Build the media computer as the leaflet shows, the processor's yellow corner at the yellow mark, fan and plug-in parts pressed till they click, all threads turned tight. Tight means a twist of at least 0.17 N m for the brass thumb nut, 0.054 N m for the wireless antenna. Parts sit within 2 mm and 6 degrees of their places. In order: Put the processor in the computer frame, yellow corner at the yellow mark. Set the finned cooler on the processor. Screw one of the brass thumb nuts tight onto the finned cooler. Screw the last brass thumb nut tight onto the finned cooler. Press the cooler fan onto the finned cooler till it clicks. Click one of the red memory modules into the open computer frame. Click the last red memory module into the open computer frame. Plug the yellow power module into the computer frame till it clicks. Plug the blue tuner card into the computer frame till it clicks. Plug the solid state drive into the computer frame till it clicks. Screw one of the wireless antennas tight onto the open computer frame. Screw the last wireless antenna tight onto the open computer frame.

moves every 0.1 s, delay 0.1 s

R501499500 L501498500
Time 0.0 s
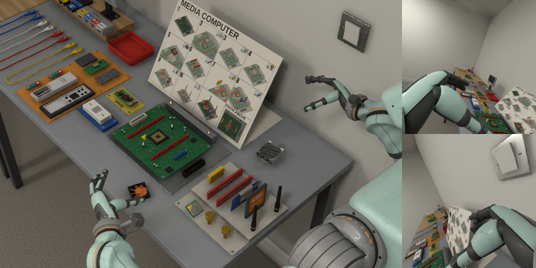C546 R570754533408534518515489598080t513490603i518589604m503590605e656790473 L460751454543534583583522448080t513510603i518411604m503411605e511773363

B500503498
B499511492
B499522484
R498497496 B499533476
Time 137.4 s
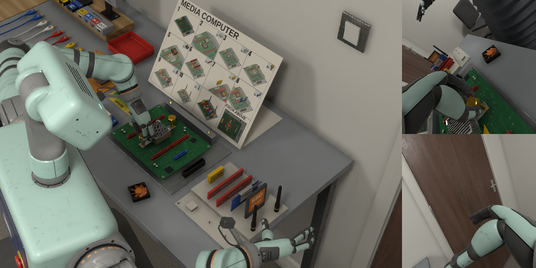C546 R548763437535535587594489467080t513490603i518589604m503590605e476799362 L461811550500600501443499582016t513475605i518447605m503447605e384740550

L500499499500557500500
L501498499500543501500t500493498i499504499m500503499
L501498498500520501500t500499500i500499500m500500501
L500499498501492500500t500501500m500499500
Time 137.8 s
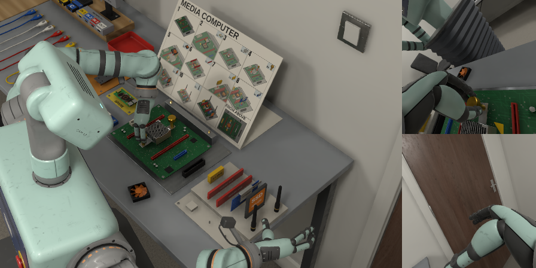C546 R548763438535535587594489467080t513490603i518589604m503590605e476799362 L461811550500600500509500600017t514476605i518447605m503447605e400746553

L500499498501466500500t499501500i500499500m500498500
L500499498500450500500t499502500i500498500m500497500
L500498499500445500500t500502500i500497500m500497500
L500498499500445499500t500503500i500496500m500496500e463477492
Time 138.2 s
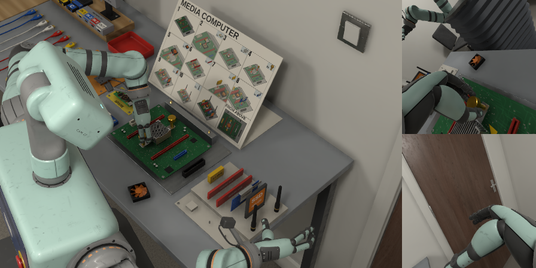C546 R548763437535534587594489467080t513490603i518589604m503590605e476799362 L461811550499600501466499594021t513479605i518445605m503445606e391744552

L500498499500445499500
L500498499500451499500t500501500
L500498499500461499500
L500498499500468499500e502471502
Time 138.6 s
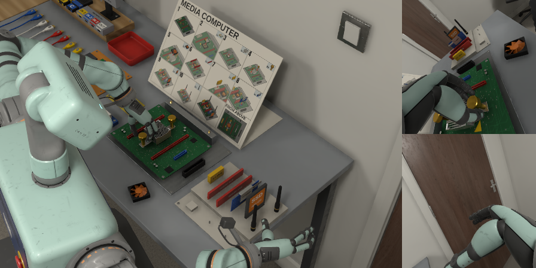C546 R548763437535534587594489467080t513490603i518589604m503590605e477799362 L461811550499600500406499534027t513481605i518441605m503441606e379732549

L500498498500470500500i499500500
L501498495499468500500e485515492
L501498497500464499500e474543483
L499498502502459499500
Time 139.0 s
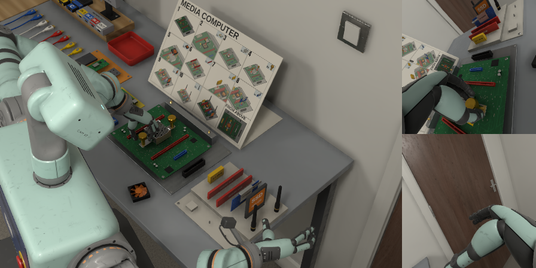C546 R549763437535535587594489467080t513490603i518589604m503590605e477799362 L462811549499600499401499487027t513481605i518441605m503441606e377728549

L499498503502453500500
L499498502501447500500
L500498501501445500500
L501498500501444500500t500495500i500503500m500504500
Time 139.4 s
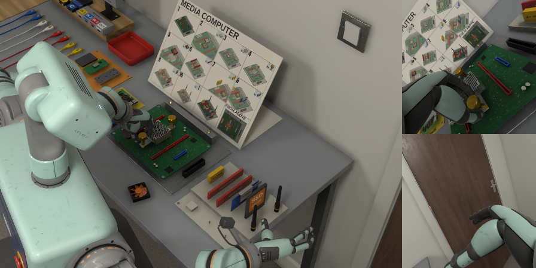C546 R548763437535534587594489467080t513490603i518589604m503590605e477799362 L461811550500600499435499424027t513481605i517441605m503441606e371753540

L501498499501444501500t500493500i500505500m500506500
L500498498501448501500i500505500m500506500
L501498498501468502500t500499499i500505500m500506499
L501499498501489502500i500501500m500506499
